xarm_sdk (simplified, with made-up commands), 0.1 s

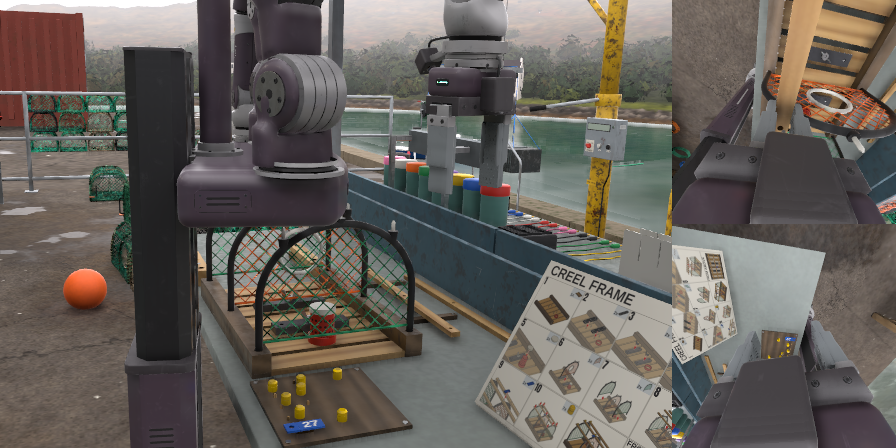R 231 -407 481, 0 1 -100, -87 -50 0, 74. L -1 431 319, 0 -2 -100, 98 22 0, 23. Base. Camera -29 -1145 591, 15 97 -21, 99 -14 2
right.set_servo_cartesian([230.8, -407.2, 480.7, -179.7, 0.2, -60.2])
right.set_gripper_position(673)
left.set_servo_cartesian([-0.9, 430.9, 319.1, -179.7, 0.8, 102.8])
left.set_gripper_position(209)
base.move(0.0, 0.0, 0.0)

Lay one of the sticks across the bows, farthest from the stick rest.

right.set_servo_cartesian([230.7, -407.5, 480.5, -179.8, 0.2, -60.2])
left.set_servo_cartesian([-0.3, 430.9, 313.5, -179.8, 0.9, 102.8])
left.set_gripper_position(3)
base.move(-0.1, 0.1, 0.0)
